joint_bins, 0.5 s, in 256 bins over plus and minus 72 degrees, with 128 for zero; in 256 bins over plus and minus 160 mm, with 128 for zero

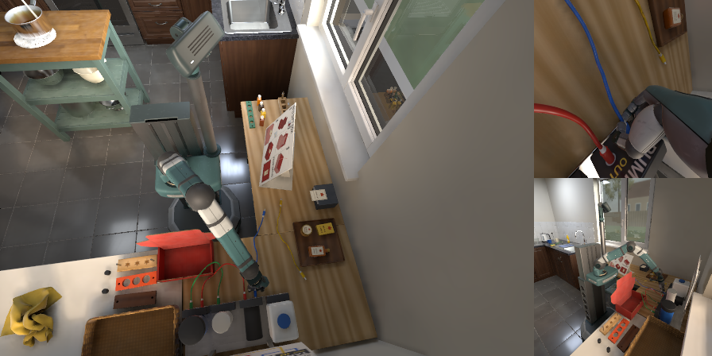R joints -31 53 84 19 -73, 618 304 798, 43 -41 -80, 0 89 -45, 0, tips 18 37 105, 19 54 107, 7 44 65. Torso joints 596. Base. Camera 640 281 2037, -43 12 -89, 15 99 6

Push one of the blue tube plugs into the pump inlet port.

129 130 122 131 127 0 128 128 128 128 128 128 128 128 126 128 128 128 128
